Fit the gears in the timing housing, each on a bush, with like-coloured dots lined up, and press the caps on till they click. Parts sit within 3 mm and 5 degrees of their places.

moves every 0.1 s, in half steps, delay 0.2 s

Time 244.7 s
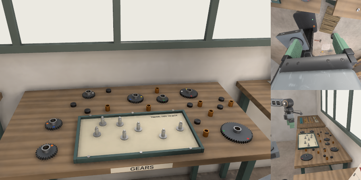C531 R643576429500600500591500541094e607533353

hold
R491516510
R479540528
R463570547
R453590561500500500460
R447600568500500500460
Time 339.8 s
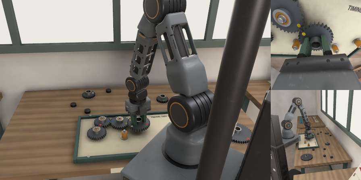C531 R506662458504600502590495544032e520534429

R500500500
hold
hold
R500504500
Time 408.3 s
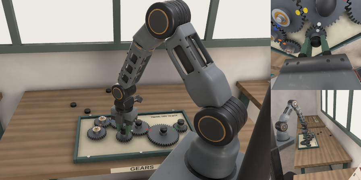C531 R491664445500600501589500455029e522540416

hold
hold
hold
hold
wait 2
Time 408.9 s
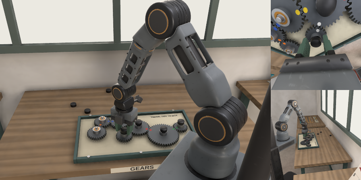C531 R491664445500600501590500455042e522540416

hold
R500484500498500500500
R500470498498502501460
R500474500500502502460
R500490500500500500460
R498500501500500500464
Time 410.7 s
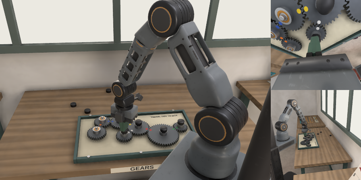C531 R491661445500600501589501455000e523539415

hold
hold
R500504500
R500482498
R500476498
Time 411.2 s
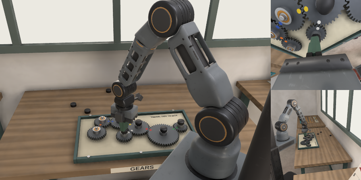C531 R491661445499600501589501455000e523539415

R502484499
hold
hold
hold
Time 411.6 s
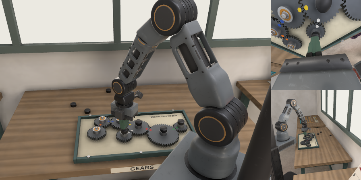C531 R491658445500600501589500455000e525537413

B509500499
B524500499
B540500499
B550500500
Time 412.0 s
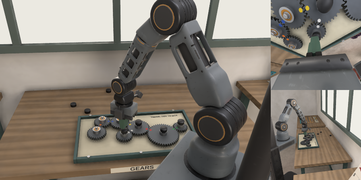C531 R490658446500600501589501455000e524537414

B554500500
R500500500 B550500500
B542500499
B527500499
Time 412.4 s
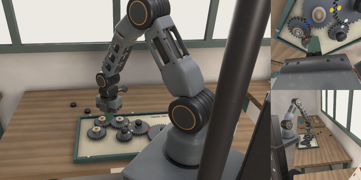C531 R473658458500600501589500455000e509537425

hold
hold
hold
hold
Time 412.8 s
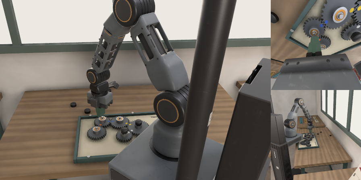C531 R465658464500600500589500454000e499537432

hold
hold
R501472513502496500500
R501450531502490499500
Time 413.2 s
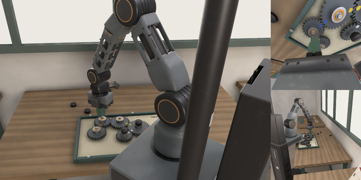C531 R466658464500600501589500454000e499537432

R501458574505482497500
R503486613507476496540
R502508636509472496540
R502518636511472498540
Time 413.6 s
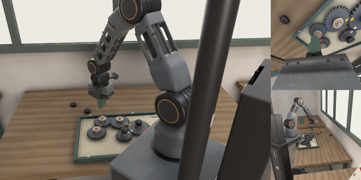C531 R466650475501600503593500463000e503535432

R501524638511470498540
R501528638511470498540
R501530638511470498540
R502530636513472499500
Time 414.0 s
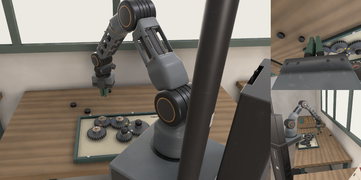C531 R466654503502600510599500483010e501544446

R500530633512472501500
R500530631512472501500
R500524607510478500500
R499518574508484502500
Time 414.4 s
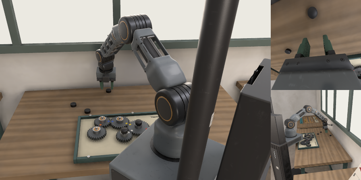C531 R467660531499598517600500504045e500560460

R498508536
R499504512
hold
hold
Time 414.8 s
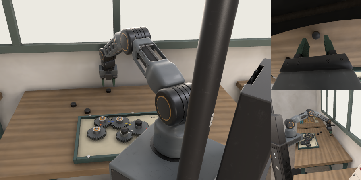C531 R467663545497598521599500513046e501573467

R500500500
hold
R500512500500498498500
R498532500
R498548500
R500550500
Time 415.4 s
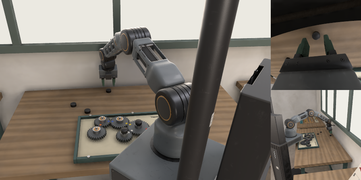C531 R467664545497598522599500514046e500574467

R500540500500500500460
R500524500500500500460
R500510500500500500460
hold
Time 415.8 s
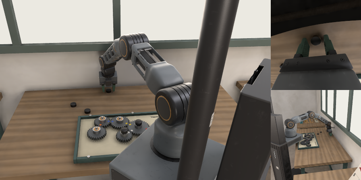C531 R467674545497598521599500514046e499581469

R500500500500500500464
hold
hold
hold
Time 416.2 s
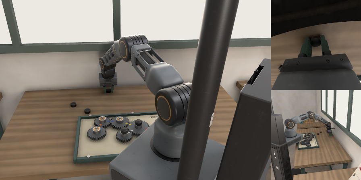C531 R467675545497598521599500514029e499581469

hold
R502470490
R506442475
R514434438
R525452399
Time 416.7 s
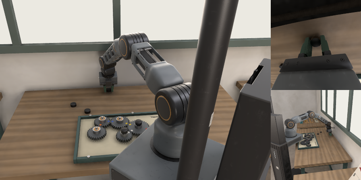C531 R467671543497598521599500514028e499579469

R530464378
R532472370
R533480368
R533484366
